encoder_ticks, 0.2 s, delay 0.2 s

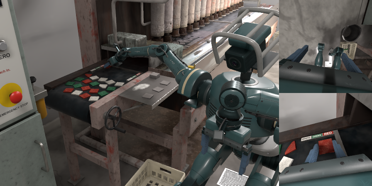R joints 55 120 -99 43 -37 23 -14, -5 -970 835, 18 -80 -57, -98 -22 0, 47. L joints 129 36 -100 102 -57 97 -115, 395 132 930, 0 0 -100, 0 -100 0, 110. Torso joints 153. Base. Camera 955 395 1433, -61 -66 -44, -73 68 -2
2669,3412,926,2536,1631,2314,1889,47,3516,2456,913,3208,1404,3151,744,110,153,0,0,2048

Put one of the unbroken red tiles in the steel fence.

2767,3332,895,2391,1640,2364,1811,42,3516,2458,913,3209,1404,3151,744,110,153,0,0,2048
